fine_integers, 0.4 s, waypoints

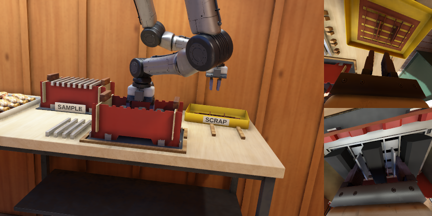R 57 39 934, 0 0 -100, 91 -41 0, 76. L 457 203 1009, 1 0 -100, 91 -41 0, 22. Base. Camera -192 -949 1219, 31 92 -25, 95 -30 7
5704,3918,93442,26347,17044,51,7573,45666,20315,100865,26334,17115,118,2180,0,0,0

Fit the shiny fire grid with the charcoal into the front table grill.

5666,3981,92201,26356,17053,67,9086,45671,20325,100872,26333,17114,119,2180,-13,6,-1
